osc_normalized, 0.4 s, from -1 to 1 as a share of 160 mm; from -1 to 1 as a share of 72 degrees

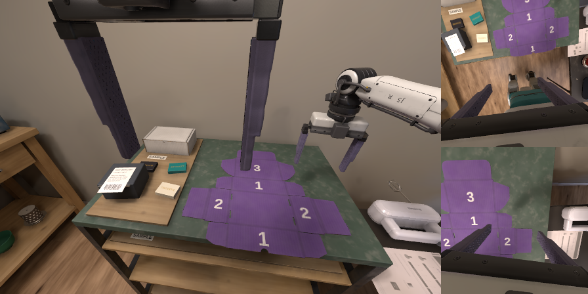R 621 -248 1019, 0 0 -100, -13 -99 0, 128. L 302 77 1264, 0 0 -100, 0 -100 0, 128. Base. Camera 156 13 1374, 81 12 -57, 15 -99 0

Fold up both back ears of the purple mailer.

[-0.002, -0.004, -0.220, 0.000, -0.001, 0.051, -0.37, 0.401, 0.049, -0.390, 0.000, 0.000, 0.000, 0.05, 0.000, 0.000, 0.000]
